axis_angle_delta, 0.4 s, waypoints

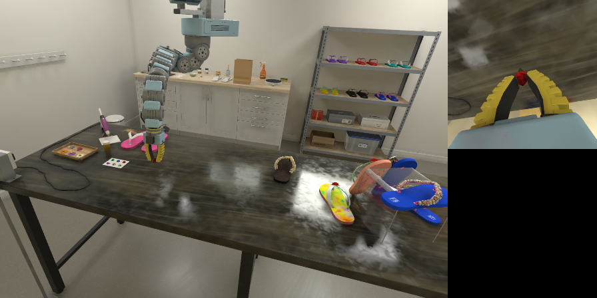R 643 375 1007, 10 6 -99, -58 82 0, 16. Base. Camera 1092 1301 1589, -61 -64 -46, -74 68 4

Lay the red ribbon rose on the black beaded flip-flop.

position: 0.0 0.0 0.0; rotation: 0.99 -0.08 0.06 0.1; gripper: 1.3
base: 0.0 0.0 14.6
